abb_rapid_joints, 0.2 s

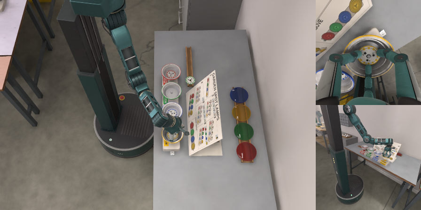R joints 52 31 67 40 -92 99, 427 -337 123, 0 -1 -100, -85 -53 1, 43, tips 0 -28 152, 28 16 153, -26 15 152. Torso joints 792. Base. Camera 510 -1019 1741, -11 46 -88, 98 18 -3
MoveAbsJ [52.4,31.0,67.3,39.5,-92.4,99.2], vmax, fine, tool0;
g_MoveTo 43.1;
Set_thumb [0.0,-27.6,152.2];
Set_index [27.7,16.0,152.7];
Set_middle [-25.8,14.9,152.2];
Set_torso [791.8];
Set_base [0.0,0.0,0.0];

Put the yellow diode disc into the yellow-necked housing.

MoveAbsJ [52.6,30.9,66.4,39.5,-91.8,98.5], vmax, fine, tool0;
g_MoveTo 28.1;
Set_thumb [0.0,-24.1,151.2];
Set_index [21.7,13.0,150.8];
Set_middle [-21.3,12.4,151.3];
Set_base [0.2,0.0,0.0];
